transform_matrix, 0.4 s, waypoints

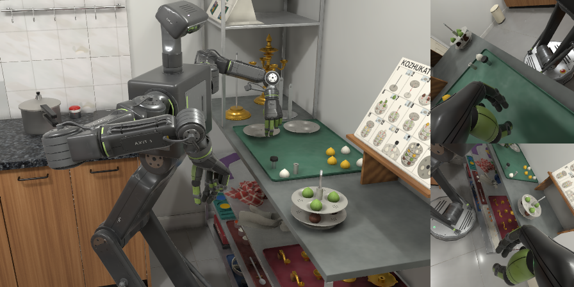R 277 -378 224, -7 -22 -97, 26 94 -23, 18, tips 15 31 124, 23 63 126, 6 63 125, -10 40 66, -21 39 60. L 194 543 72, -5 15 -99, -35 92 15, 24, tips 15 -28 124, 24 -66 125, 6 -68 125, -10 -40 66, -21 -39 59. Base. Camera 701 -1355 800, -34 86 -37, 93 37 -1
right matrix: -0.964 0.258 -0.067 0.277 0.267 0.939 -0.219 -0.378 0.006 -0.229 -0.973 0.224; gripper: 0.018; thumb: 0.015 0.031 0.124; index: 0.023 0.063 0.126; middle: 0.006 0.063 0.125; ring: -0.010 0.040 0.066; little: -0.021 0.039 0.060
left matrix: -0.935 -0.351 -0.045 0.194 -0.354 0.923 0.148 0.543 -0.010 0.155 -0.988 0.072; gripper: 0.024; thumb: 0.015 -0.028 0.124; index: 0.024 -0.066 0.125; middle: 0.006 -0.068 0.125; ring: -0.010 -0.040 0.066; little: -0.021 -0.039 0.059
base: 0.000 0.000 0.000

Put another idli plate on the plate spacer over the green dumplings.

right matrix: -0.964 0.258 -0.067 0.277 0.267 0.939 -0.218 -0.378 0.006 -0.228 -0.974 0.224; gripper: 0.017; thumb: 0.015 0.032 0.124; ring: -0.010 0.041 0.066
left matrix: -0.986 -0.165 -0.026 0.138 -0.167 0.972 0.166 0.602 -0.002 0.168 -0.986 0.056; gripper: 0.026; thumb: 0.015 -0.026 0.124; index: 0.024 -0.068 0.125; middle: 0.006 -0.067 0.125; little: -0.021 -0.039 0.060
